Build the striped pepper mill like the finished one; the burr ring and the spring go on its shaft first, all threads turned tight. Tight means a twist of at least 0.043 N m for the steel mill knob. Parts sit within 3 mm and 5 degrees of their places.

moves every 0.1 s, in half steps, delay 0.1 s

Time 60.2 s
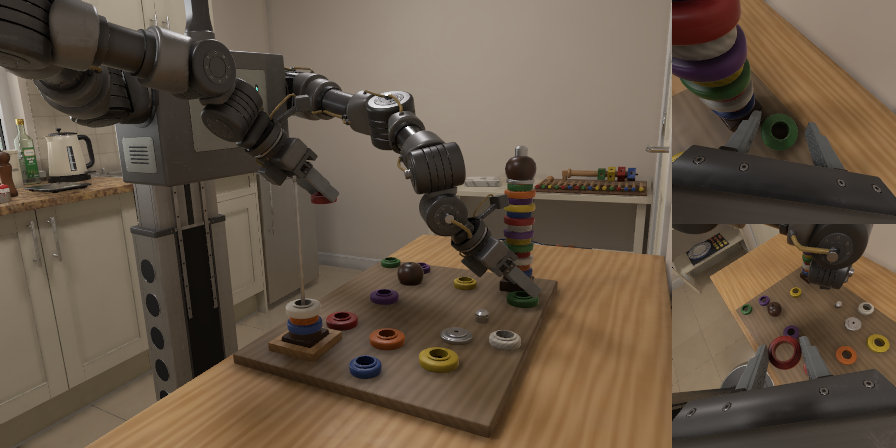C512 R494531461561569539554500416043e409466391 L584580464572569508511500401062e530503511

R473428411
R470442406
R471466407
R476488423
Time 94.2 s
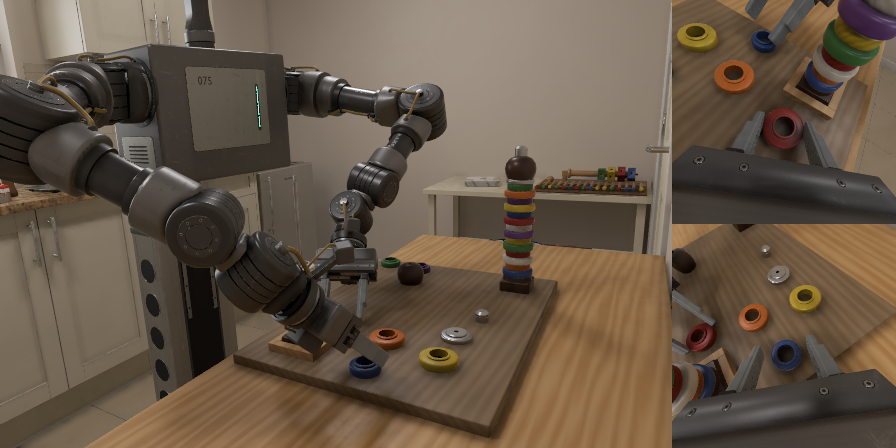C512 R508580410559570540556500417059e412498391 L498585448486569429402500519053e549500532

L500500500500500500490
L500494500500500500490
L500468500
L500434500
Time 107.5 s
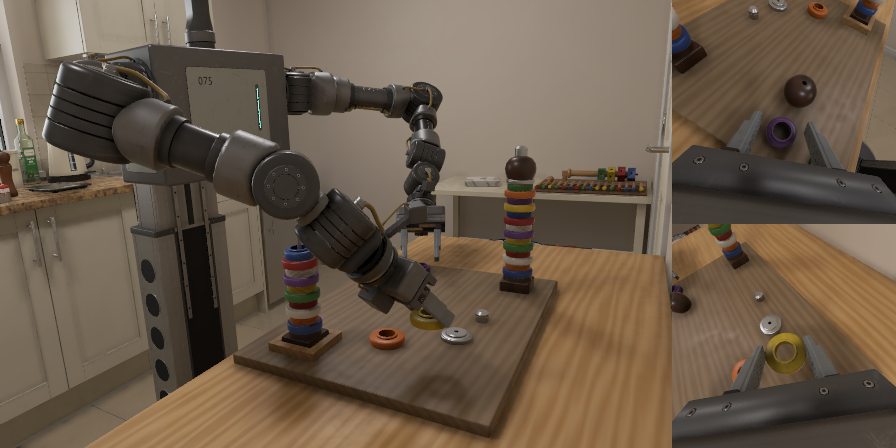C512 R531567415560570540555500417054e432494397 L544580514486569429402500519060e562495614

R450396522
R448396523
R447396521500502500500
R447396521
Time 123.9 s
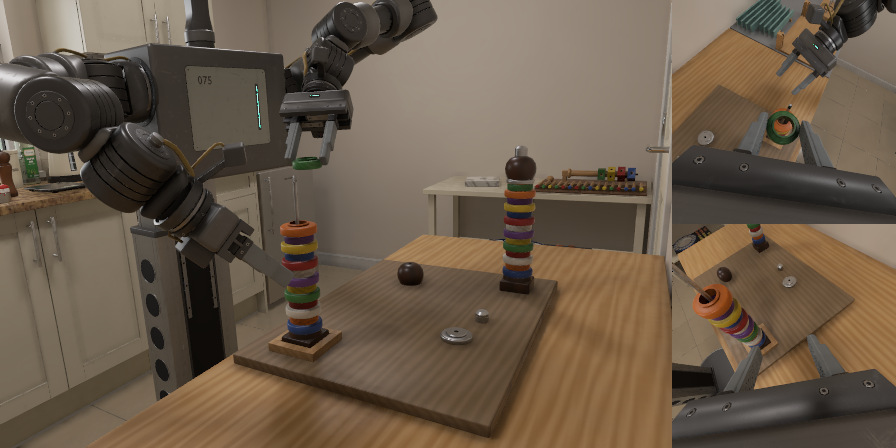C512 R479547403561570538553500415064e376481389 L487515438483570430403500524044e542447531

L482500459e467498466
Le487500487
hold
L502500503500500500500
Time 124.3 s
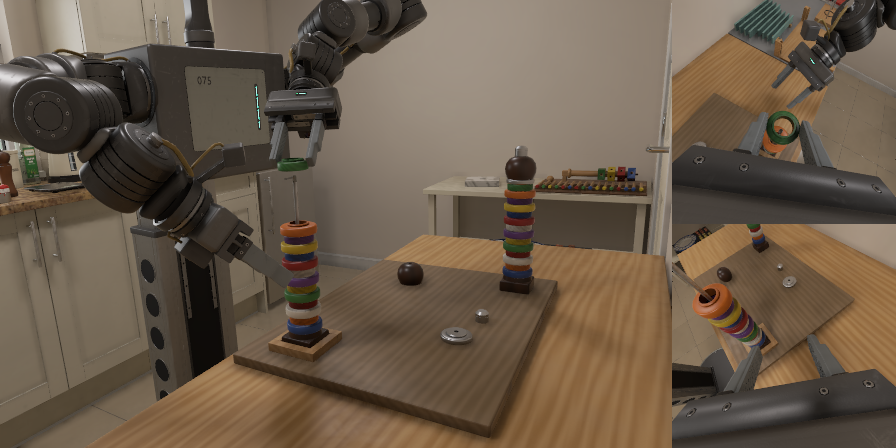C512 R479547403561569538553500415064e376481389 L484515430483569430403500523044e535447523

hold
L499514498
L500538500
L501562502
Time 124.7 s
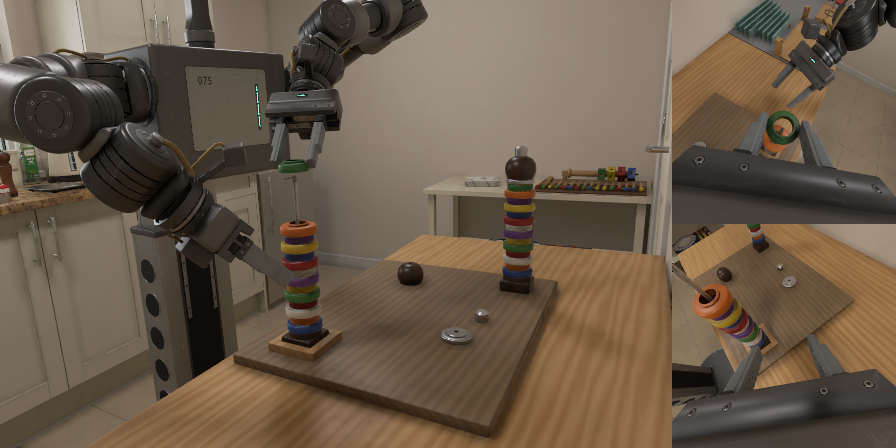C512 R479547403561569538553500415064e376481389 L484517430483569430403500523044e535448523

L501576502
L501574502
L500564500
L498544501
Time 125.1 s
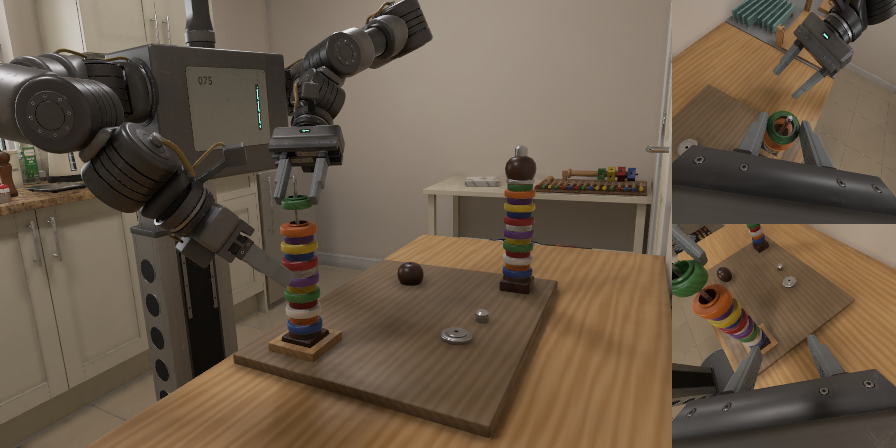C512 R479548403561570538553500415064e376481389 L484530431483569430403500523044e537458520

L498532501
L498518501
L501508502
L501504502500500500516
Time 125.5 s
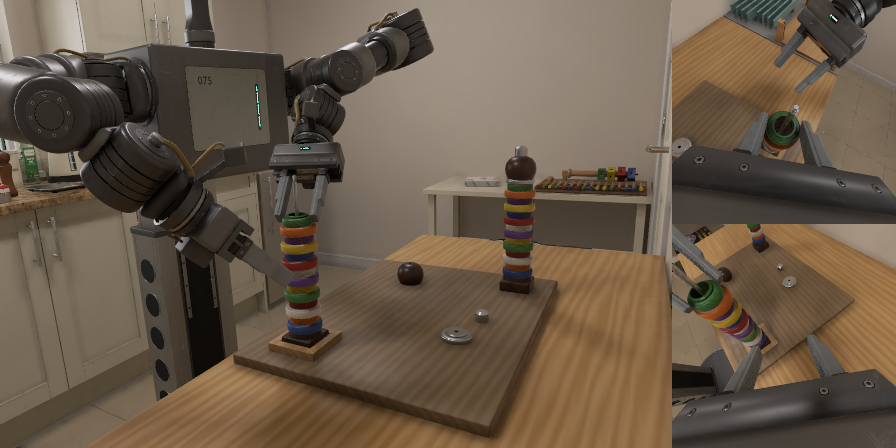C512 R479547403561570538553500415064e376481389 L484536431483569430403500523044e538463519

hold
L500502500502500499500
hold
hold
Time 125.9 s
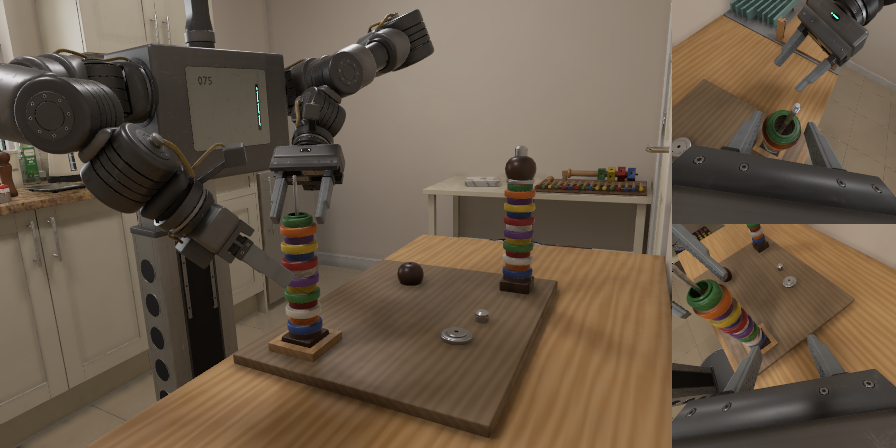C512 R479548403561570538553500415064e376481389 L484536431484570430403500523060e538463519

hold
hold
hold
R525512510 L511492529e514486519
R550524523 L522488559500500500510e533480543
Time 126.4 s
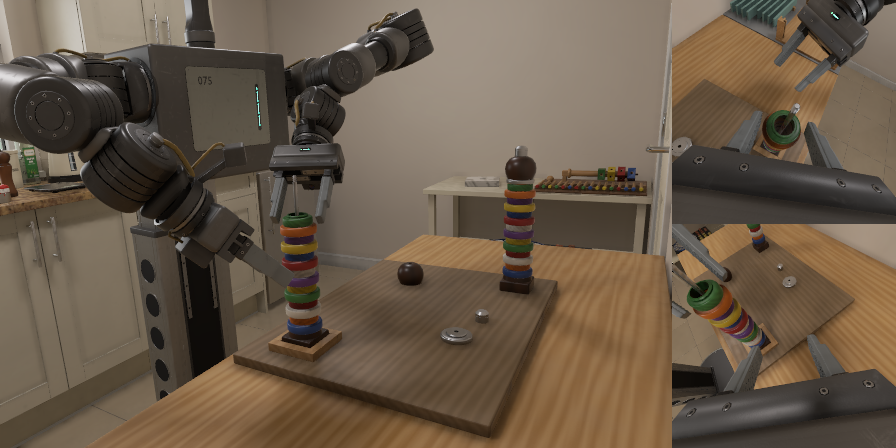C512 R479548403561569538552500415064e376481389 L484536431484570430403500523060e538463519

R576538535500498500500 L540500584e549486561
R590542539 L554522591
R595548543500498500500 L565538589500498500500
R593548541 L566548584
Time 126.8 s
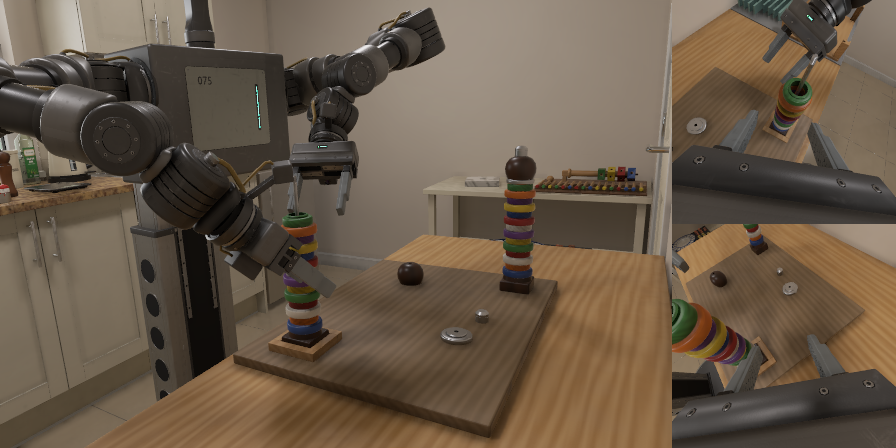C512 R494555409561569539553500415064e389484388 L492537447484569430403500523070e546461529

R592546539e602524510 L564554578
R593544541500498500500e600524518 L565556575
R593546541 L566556577500498500500
R595546543 L569558577e542554603
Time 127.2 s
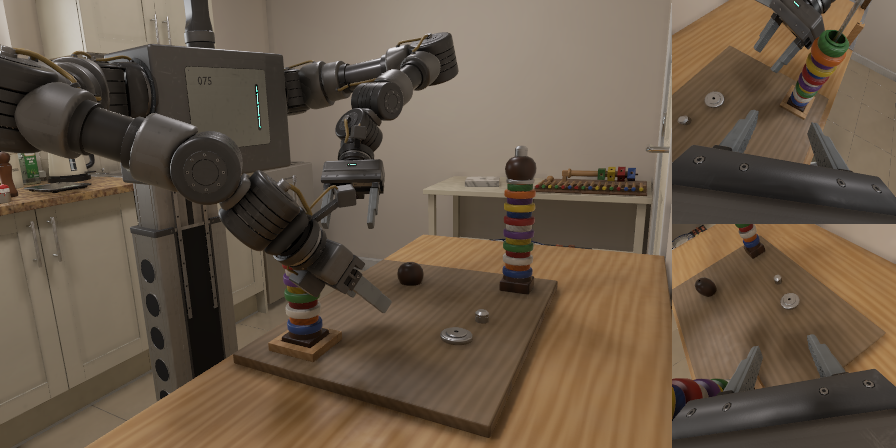C512 R512564417560569540555501416064e409489390 L505548462485570430402500522070e558471546

R591548540497500499500 L566556577500498500500e535554606
R591546540499498498500 L566556577500498500500e529552609
R592546539 L566556577e522548611
R590544539 L566556577e511546609
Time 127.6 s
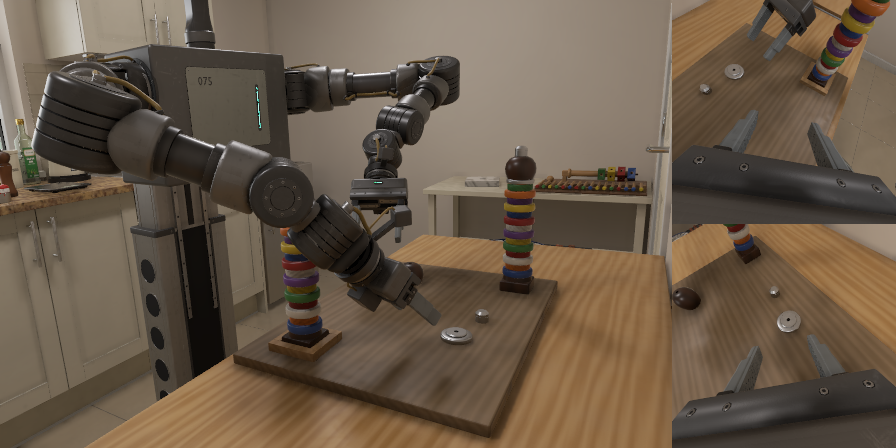C512 R530574425560569540556500417064e429497396 L518559477486569430402500520070e566482567

R575536534 L568556576500498500500e505538603
R555528525 L565556575
R532516513 L555544562500498500500
R515510505 L539534549
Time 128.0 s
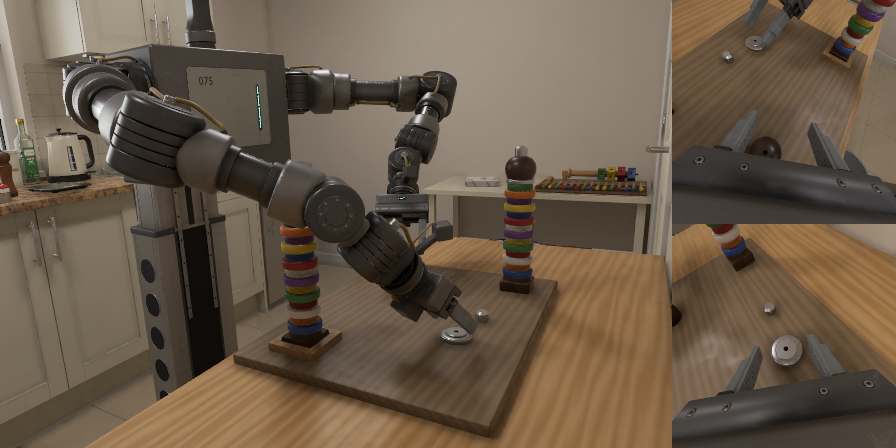C512 R544580431560569541556500417064e444503406 L531570492486569429402500519070e567490588

R504502500 L524520527
L510512513
L504504502
hold
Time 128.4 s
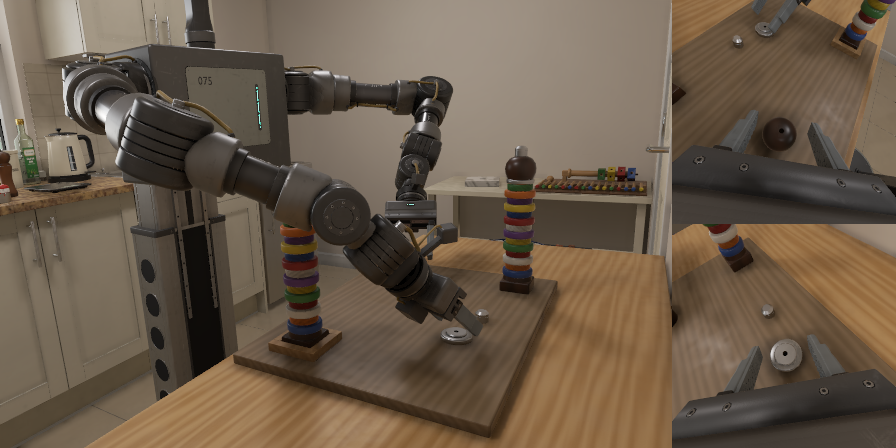C512 R546581432560569540556500417064e446505408 L536574497486569429402500519070e566493596

hold
hold
R500500500500498500500
hold
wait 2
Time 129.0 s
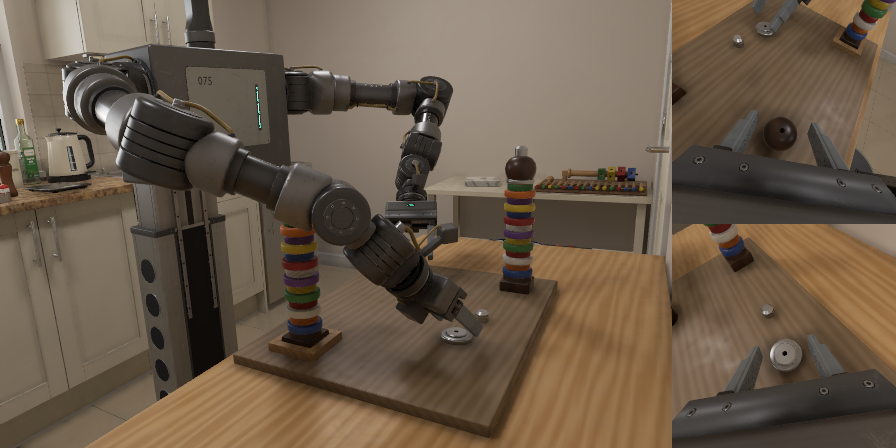C512 R546581432560569541556500417064e447504408 L536574497487569429402500519070e566493596

R499510503
R499520503
R499524503500498500500
R500516500
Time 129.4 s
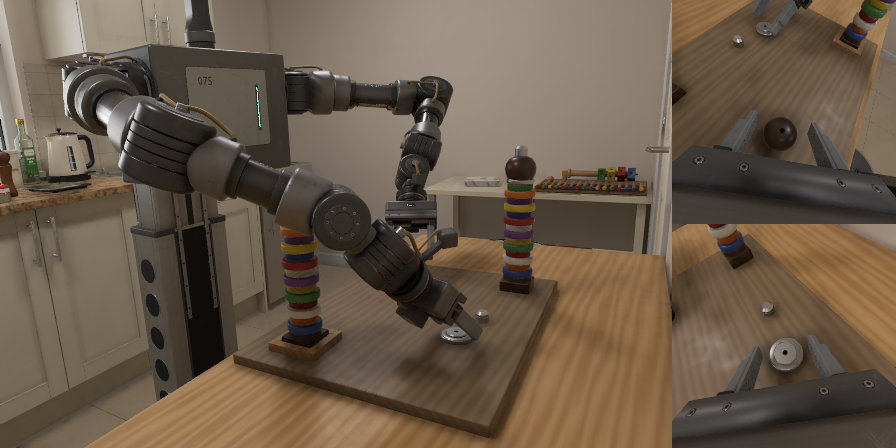C512 R546584432559569541557500418064e447506409 L536574497487569429402500519070e566493596

R500510500
R500504500500500500460
R500500500500502500460
R501500502500502500460
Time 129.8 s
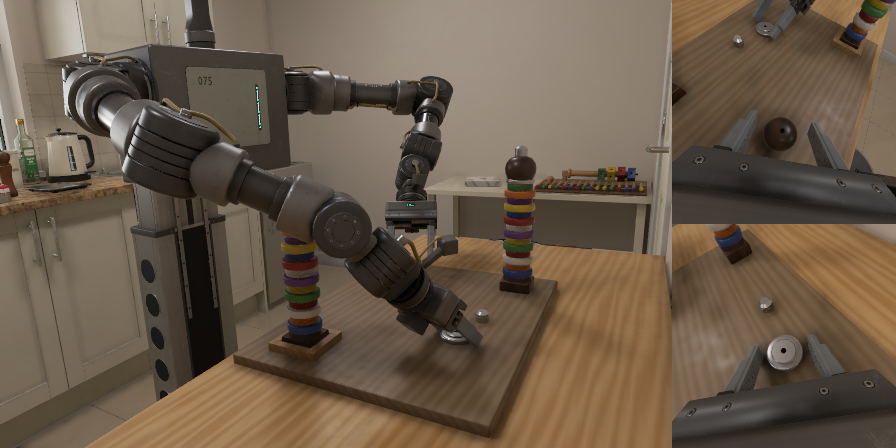C512 R546586432559569541557500418062e448507410 L536574497487569429402500519070e566493596

R500500500500502500460
R500500500500500500490
R498500501500500500490
R498494501500500500490
R500466500
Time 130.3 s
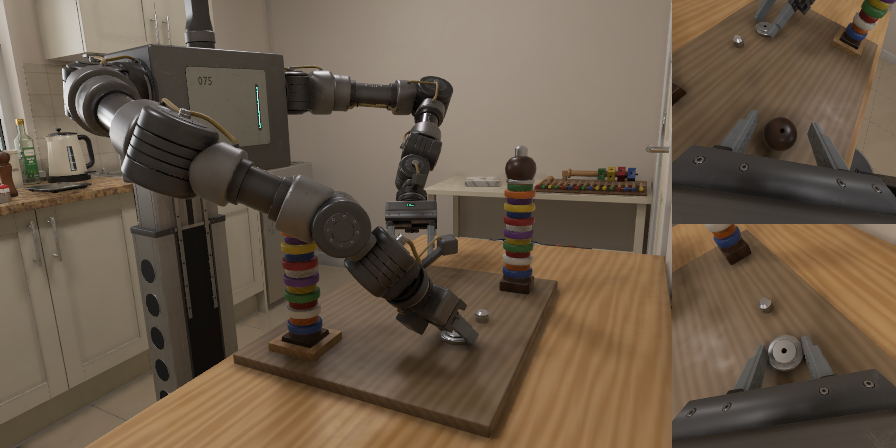C512 R546586432559569541556500417048e447507410 L536574497487569429402500519070e566493596

R500432500
R490402499
R477390500500502500500
R462384500
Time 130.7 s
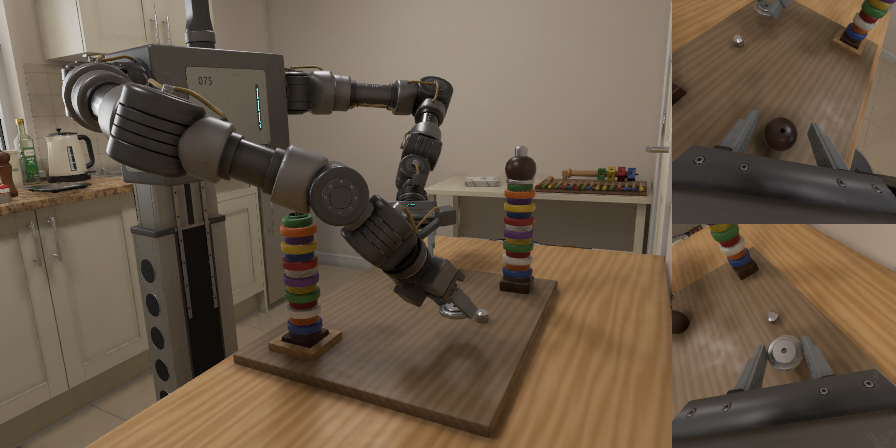C512 R544572432560569540556500417048e445500406 L536574497487569429402500519070e566493596

R449390501
R433396502500500500500
R423404501
R417410502501502502500
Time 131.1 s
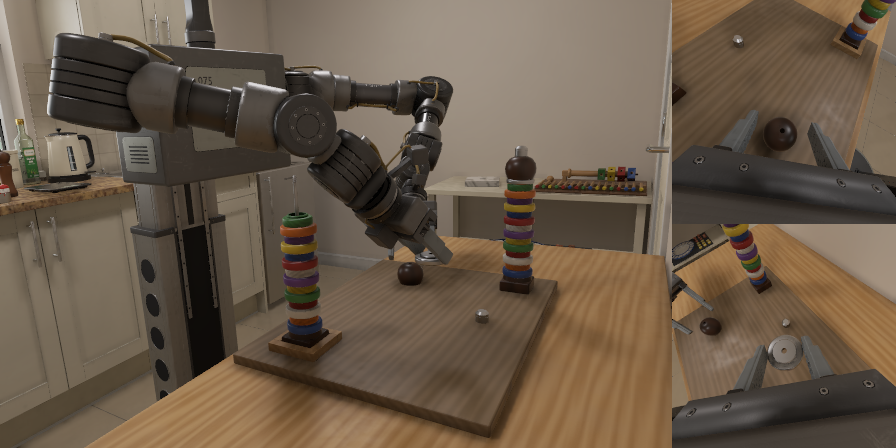C512 R534551432560569539555499416048e433487398 L536574497486569429402500519070e566493596

R417410502
R417412502e418444478
R414412501e414444483
R412414502501500502500e412448486
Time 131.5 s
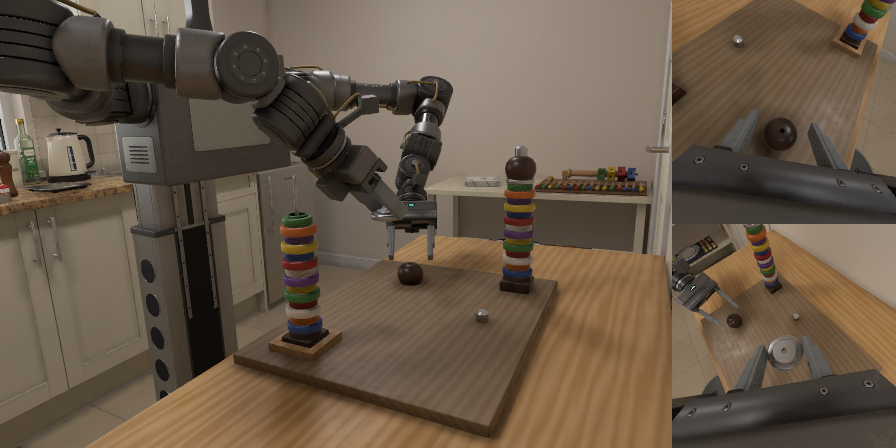C512 R517533432561569538554500416048e417476392 L536574497487569429402500519070e566493596

R411418501500502500500e410456492
R404426501
R398442502
R402466502501500502500
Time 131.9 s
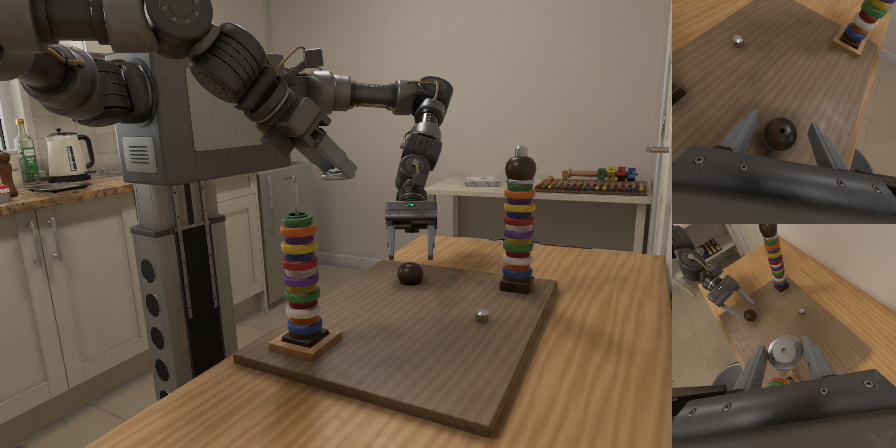C512 R499518433561569537553499415048e399467390 L536574497486569429402500519070e566493596

R418486501
R452500502
R481502500
hold
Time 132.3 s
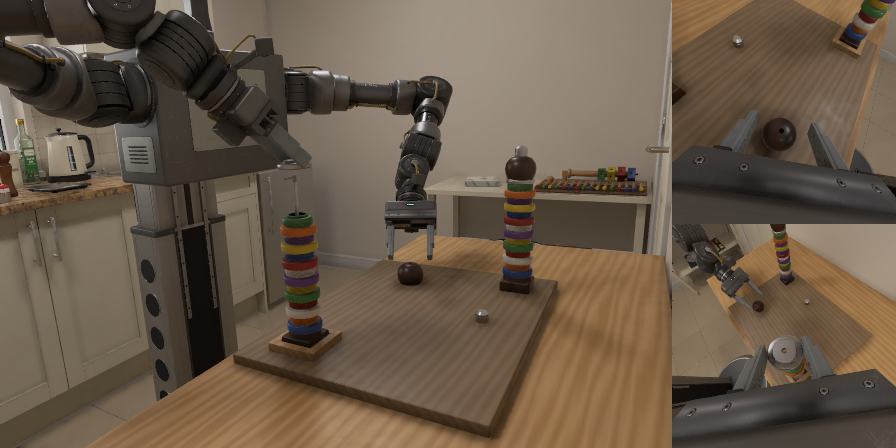C512 R486515433561569538553500415048e383467390 L536574497487569429402500519070e566493596

hold
hold
R500506500 L498522501
R500512500 L501546502500498500500
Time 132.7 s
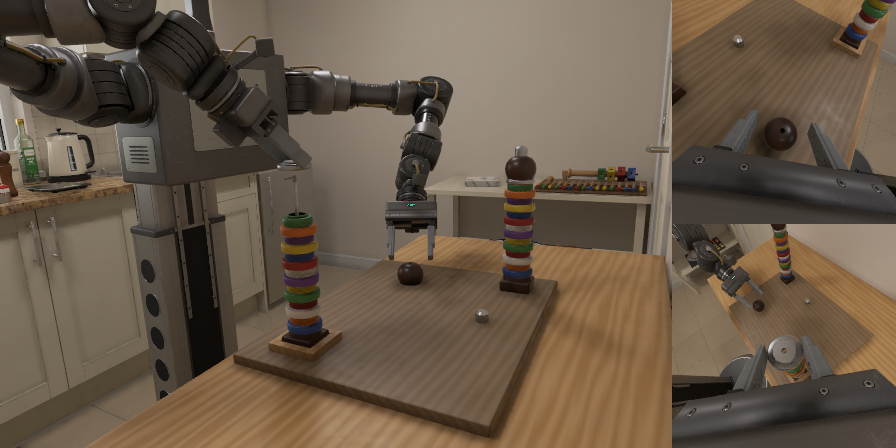C512 R486515433561570538553500415048e383467390 L536574497487569429402500519070e566493596

R500520500 L502554503
R500526500 L501540502500498500500
R500540500 L498524501
R497554499 L498512501500500500460
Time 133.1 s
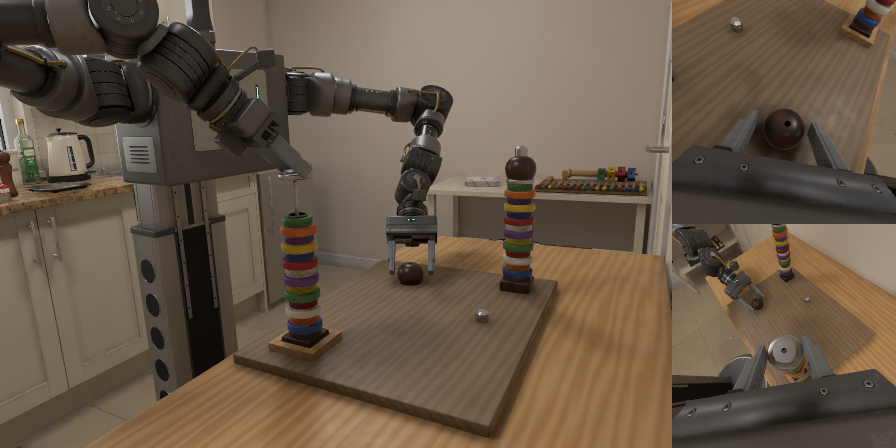C512 R486519433561570538553500415048e383469389 L536583498487570429402500518070e566499595

R497562499 L500504500500500500460
R497572499e504526495 L500502500500502500460
R504548500 L502502499500502500460
R502528499 L502502499500502500490
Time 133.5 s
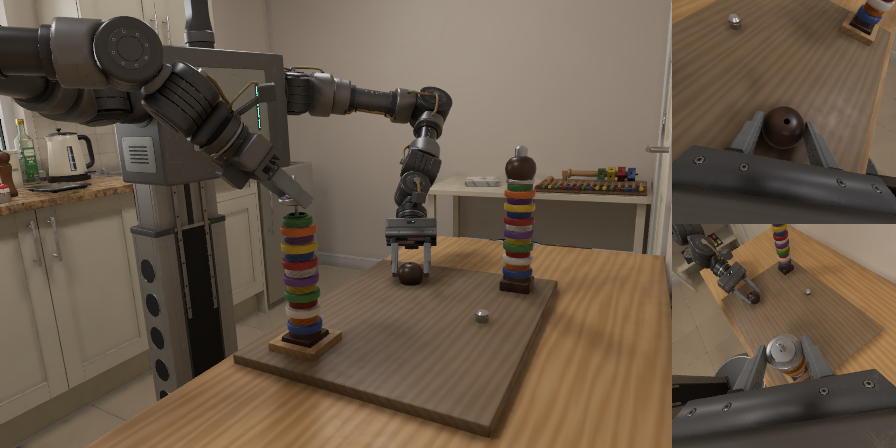C512 R486531433561570538553500415047e383474389 L536584498487569429402500519055e565500595

R498512501 L501502502500500500490
R498504501500500500516 L500496500500500500490e502490496
R500500500 L499472498
L495442491
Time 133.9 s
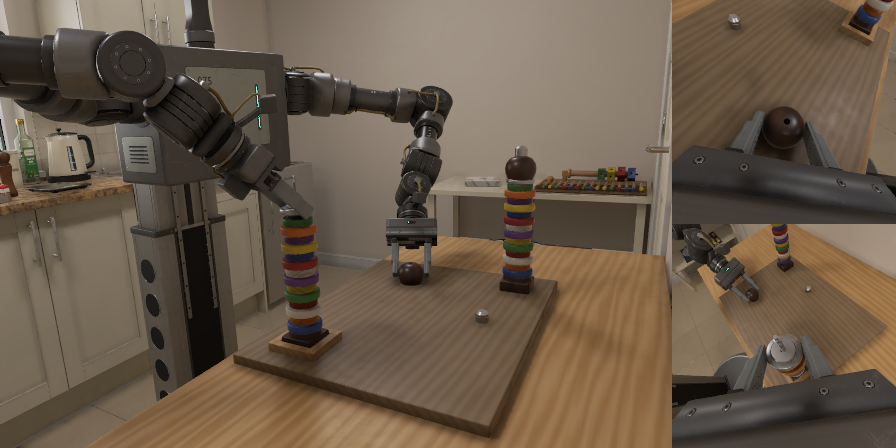C512 R486533433561570538553500415054e384476389 L536583498486569429402500519055e565499595

L481420477
L469412461
L464424454
L470444460e506456452
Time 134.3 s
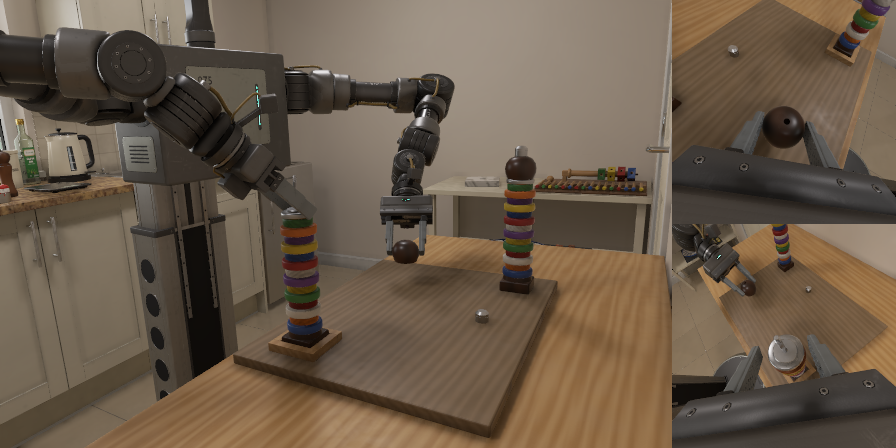C512 R486533433561570538553500415063e384475389 L532568492486569429402500519055e567491593

L481470477e502470466
L492486491500502500500e499486484
hold
L501500502
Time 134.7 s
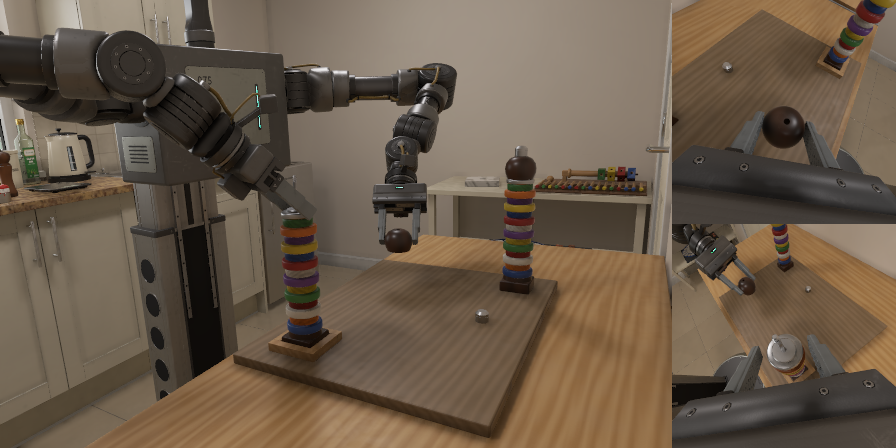C512 R486533433561570538553500415063e384475389 L529563488486569429402500520055e567485586

hold
R485494488 L492490491
R461484470 L480472475
R436476450 L465452455
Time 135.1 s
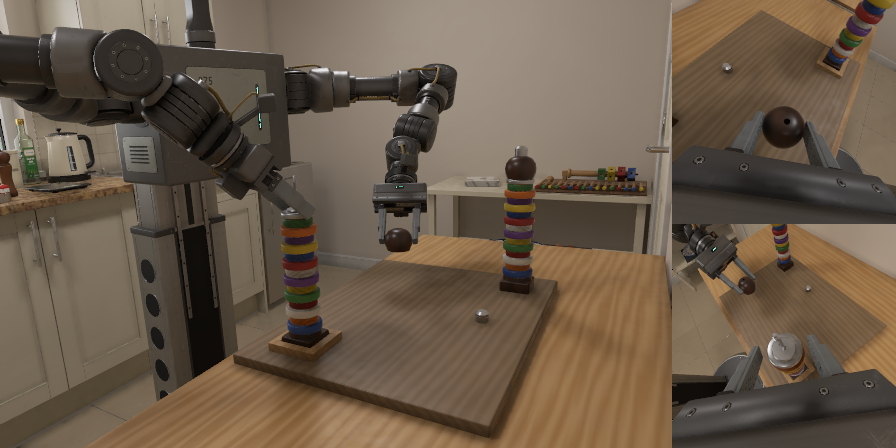C512 R484532432561570538553500415063e383475389 L528562487486569429402500520055e567485586

R417476431 L453438442
R419478423 L446428432
R433486429 L446428432502502499500e480428407
R455492450 L449428433e473422411
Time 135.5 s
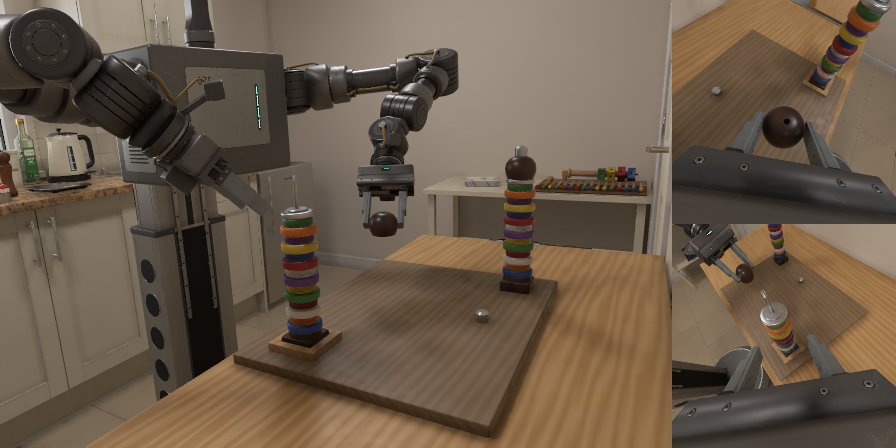C512 R469528418561569538553500415063e365476392 L519549476486569429402500520055e566477572

R480496475 L450428434500502500500e466426415
L450428434e461430421
R501498502 L448428435
L448430435
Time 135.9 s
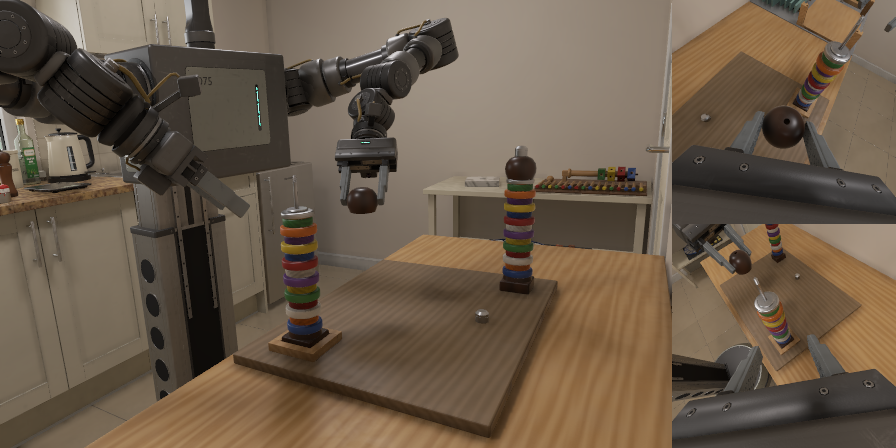C512 R465527414561570538553500415063e359477394 L509535463485570430402500521055e560462555

L447426434500502500500
L446428432
L445432430
L443442427e440454436
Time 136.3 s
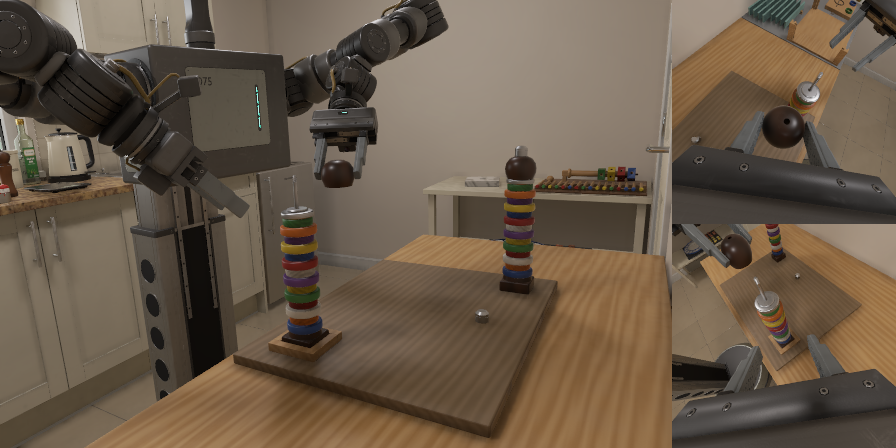C512 R465527414561570538553500415063e359477394 L499521449484570430402500522055e550450542

L440452422497502499500e436464434
L442468425
L448486435
L467496457
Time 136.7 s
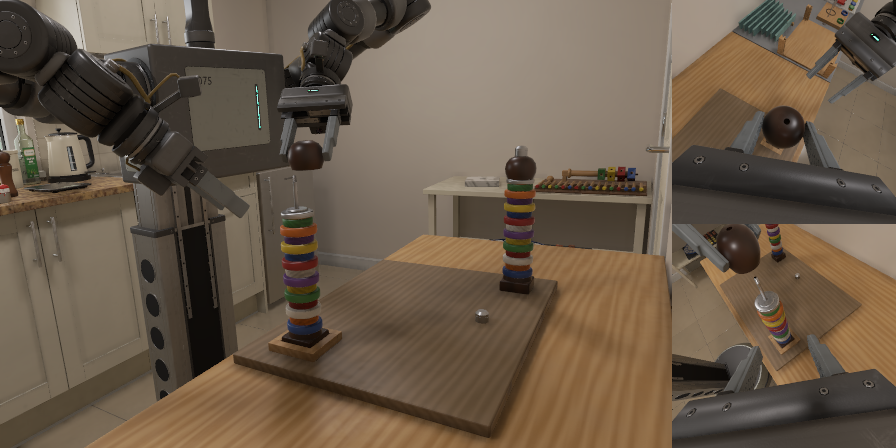C512 R465527414561570538553500415063e360477394 L487513435484570430403500523055e538443529

L485502479
L498500497
hold
hold
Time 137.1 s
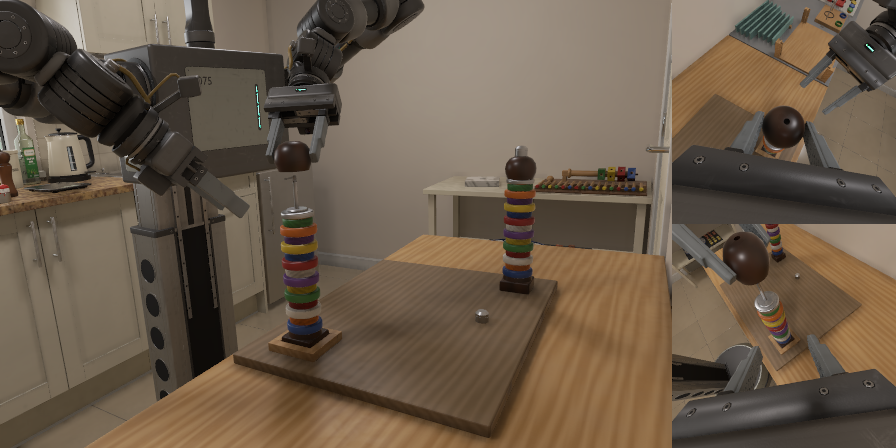C512 R465527414561570538553500415063e359477394 L484513430484569430403500523055e533444524

L500506500
L500512500
L500520500
L501524502
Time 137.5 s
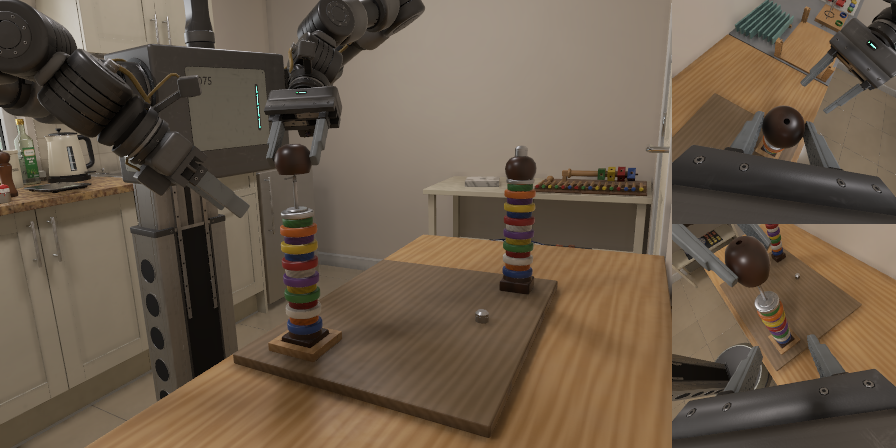C512 R465527414561570538553500415063e359477394 L484515430484569430403500523055e534445524

L501536502
L501546502
L498550501
L502562503
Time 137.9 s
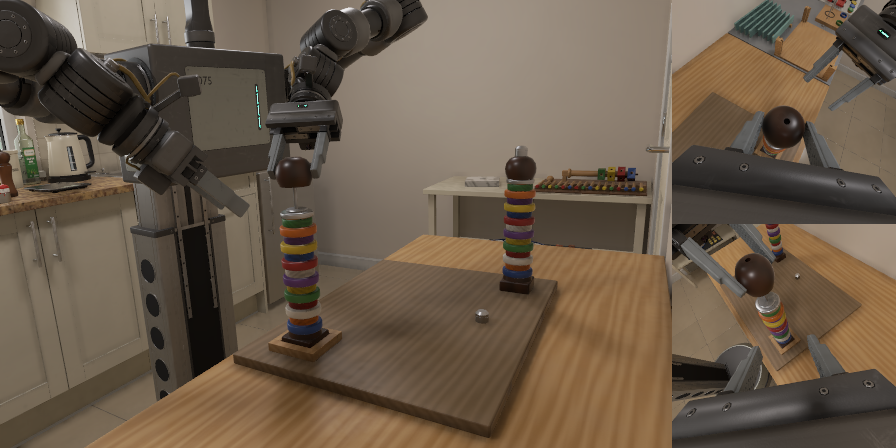C512 R465527414561570538553500415063e359477394 L484520430484568428403500523055e535449522

L501558497
L501528494
L499510503
L500502504500500500515
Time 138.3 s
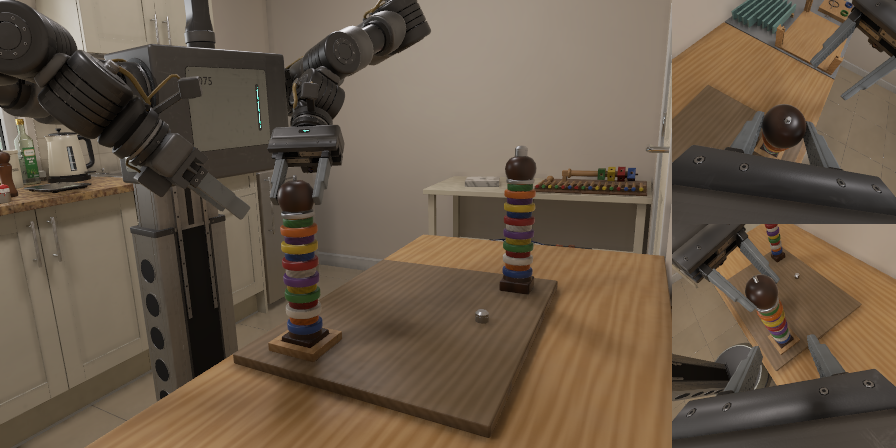C512 R465528413561570538553500415063e359477394 L484529430483569430403500523055e536455520

Le497494499
L502500499
hold
hold
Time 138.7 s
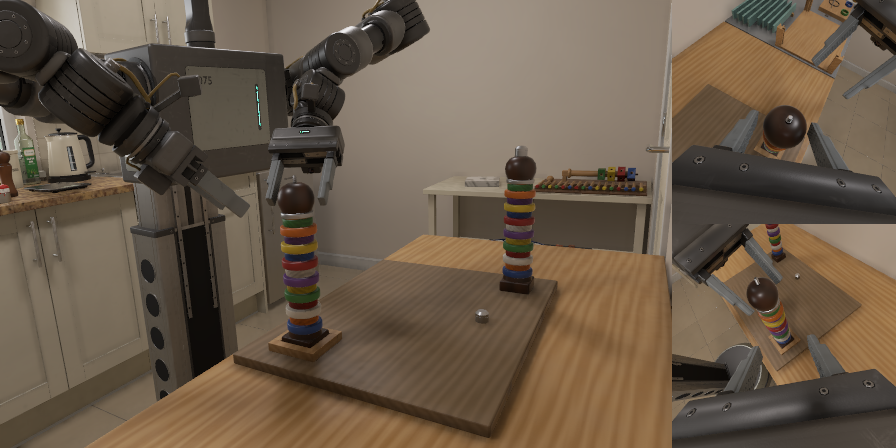C512 R465527414561570538553500415063e359477394 L484529430483570430403500523070e536455520

hold
hold
hold
hold
L506494529
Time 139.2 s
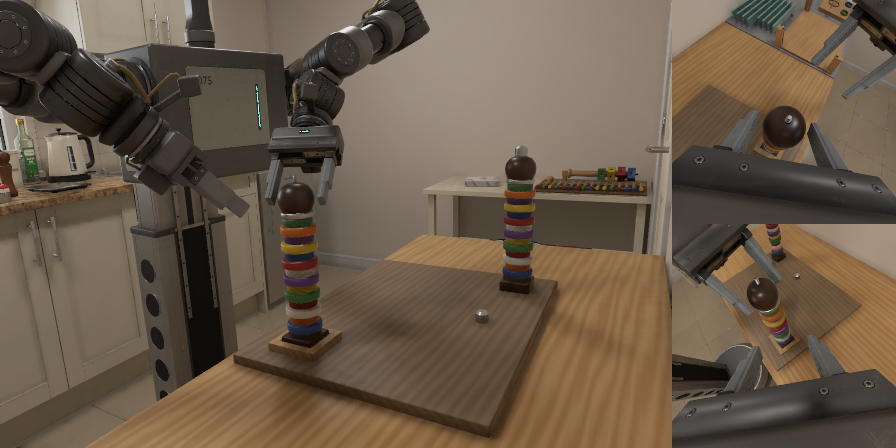C512 R465527414561570538553500415063e359477394 L484529431483569430403500523070e536455520

L516488561500500500466
L530486590500496500500
L544494598500492500500
L563516583500490500500e552500569
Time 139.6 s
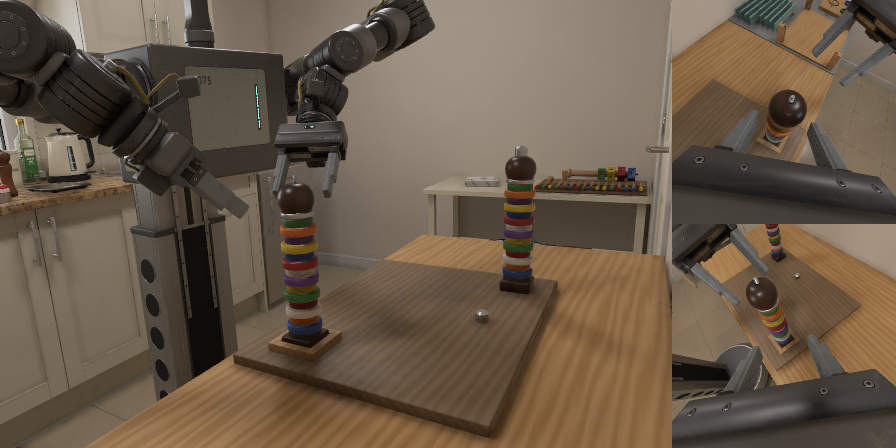C512 R465527413561570538553500415063e359477394 L487527440484569430402500522062e541452527

L581538558500490500500
L591560526502490499500
L594568503501490502500
L594574492501490502500
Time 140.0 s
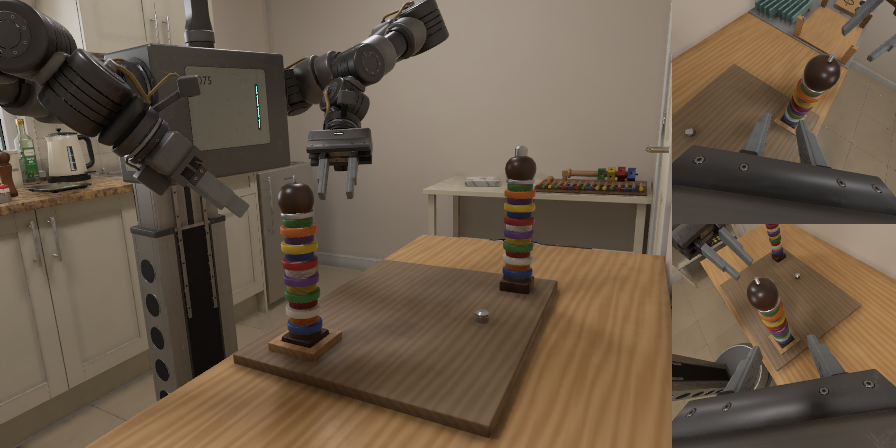C512 R465527414561570538553500415063e359477394 L501533453489569429401500515036e551456539

L591574488500488500500e530564529
L591574488499488498500
L590572487499488498500
R500500500 L593572487500490500500
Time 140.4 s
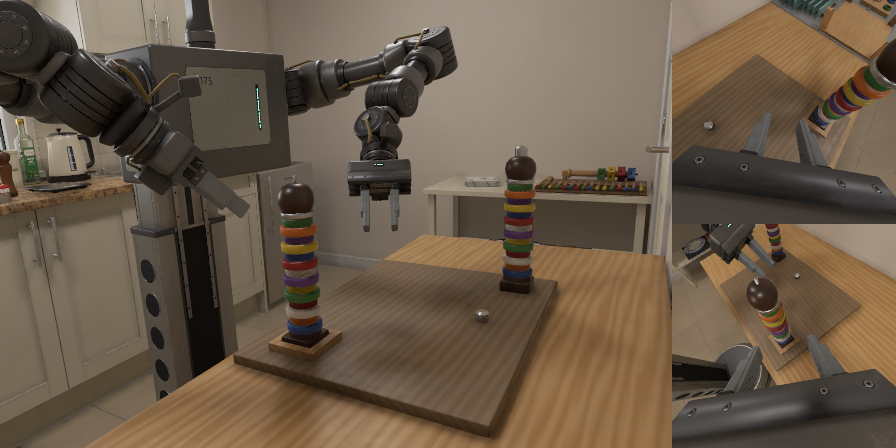C512 R465527414561570538553500415063e359477394 L519548450494569428400500508036e557470545

L592572485500490500500
L590572487500488500500
L590572487500488500500e501554502
L590572487500488500500e498550497
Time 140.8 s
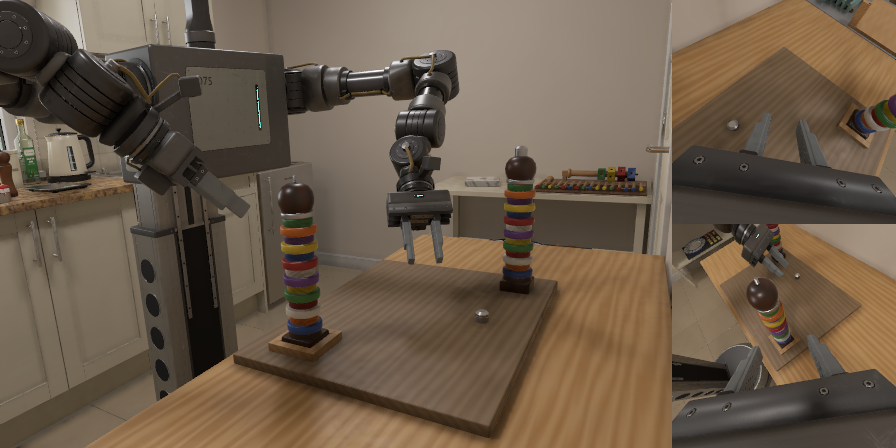C512 R465527414561570538553500415063e360477394 L537562448499570428400500501036e560482548

Re500496500 L589570488499490498500
L574558490499492498500
L557542493
L533526496500496500500
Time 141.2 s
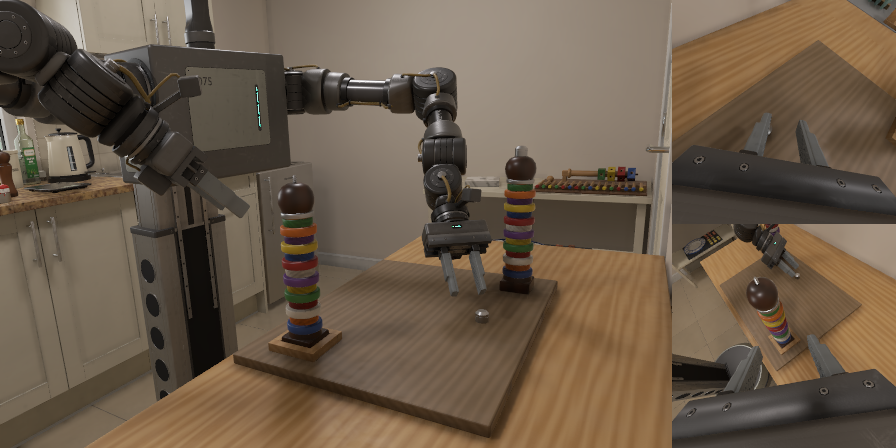C512 R465527414561570538553500415063e359476394 L554576445504570428400500494036e559492547

L515512498
L503502498
hold
hold
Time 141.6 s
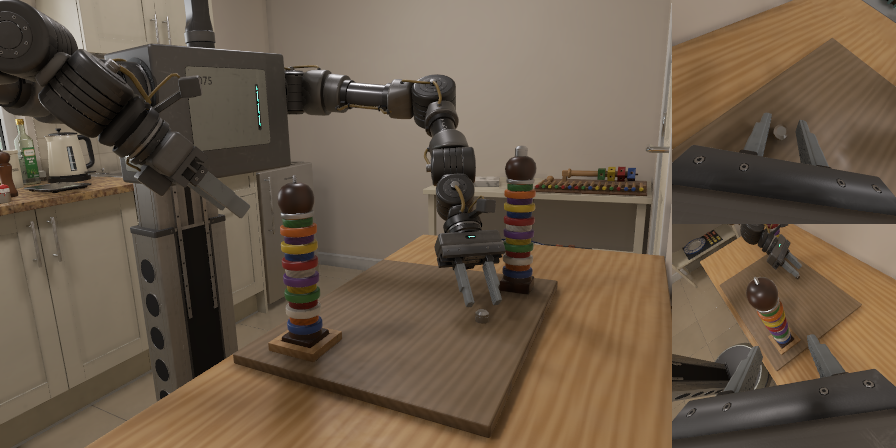C512 R465527414561570538553500415063e360476394 L559579444505570428400500493036e558495546

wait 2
L501512502
L501524502
L499530503500498500500
L499522503
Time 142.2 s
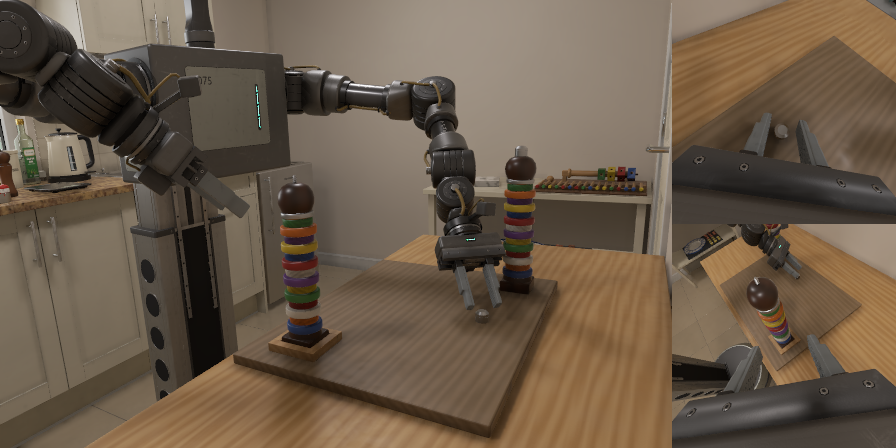C512 R465527414561570538553500415063e360476394 L559582445506570429400500492036e558496546

L501512502
L501506502500500500464
hold
L500500500500502500500
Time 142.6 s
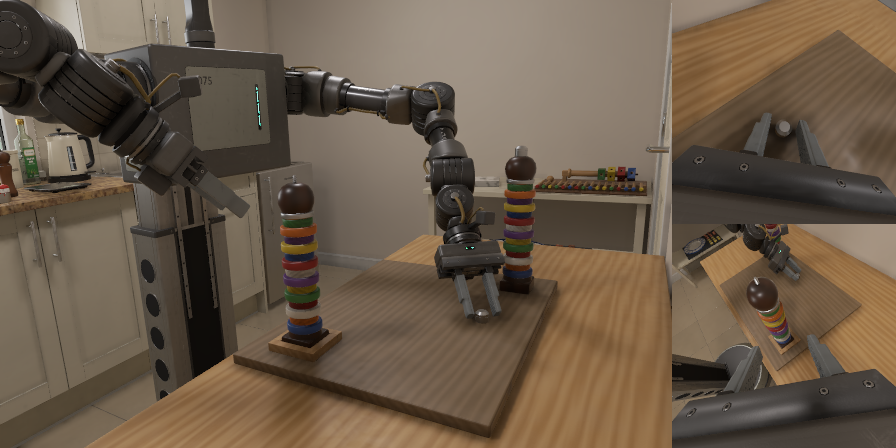C512 R465527414561570538553500415063e360476394 L559585445506570428400500492036e558499546

hold
hold
hold
L498494501
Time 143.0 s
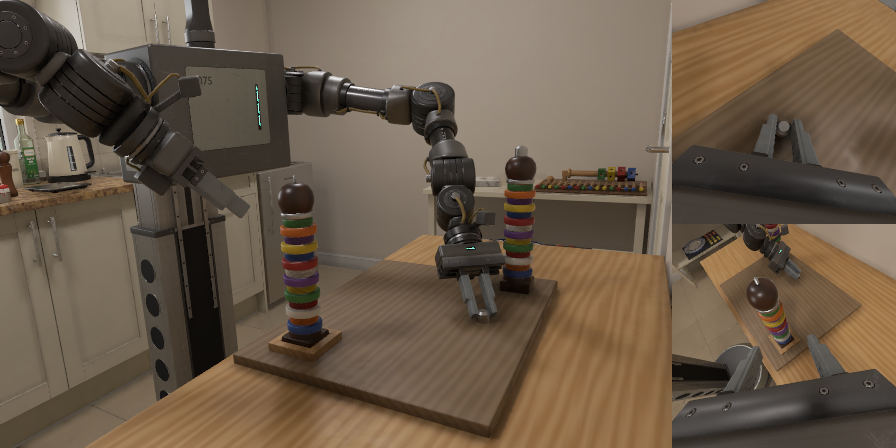C512 R465527414561570538553500415063e360476394 L559585445506570428400500493021e558499546

L496468500500502500500
L489438497
L470412493500506500500
L447404490500508500500
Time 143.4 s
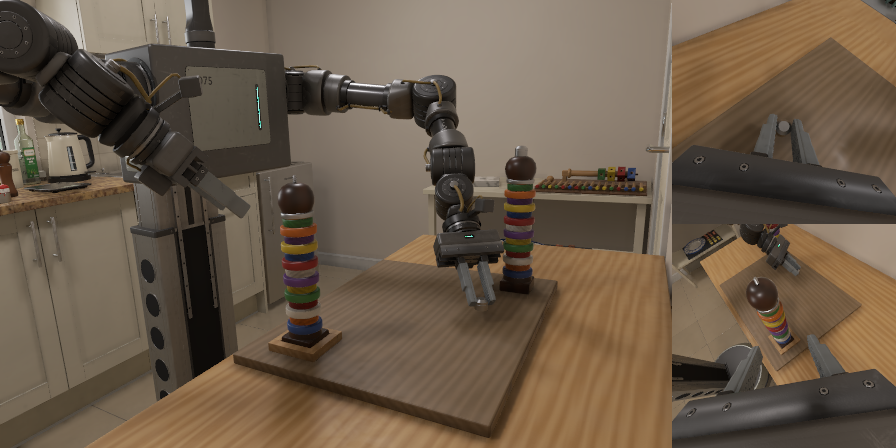C512 R465527414561570538553500415063e360476394 L558577444505570428400500493021e559495547

L431404486500510500500
L422412485500512500500e494434487
L417416483500512500500e488434477
L415418484501510502500e484436474
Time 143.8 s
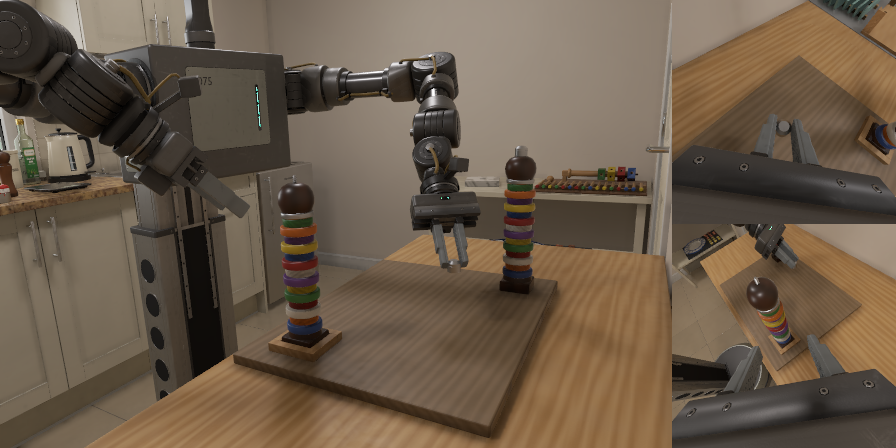C512 R465527414561570538553500415063e360477394 L544559442500569428400501501021e559482546

L415416484500510500500e481438474
L415418484500512500500e478436476
L415418484500512500500
L415418484501510502500
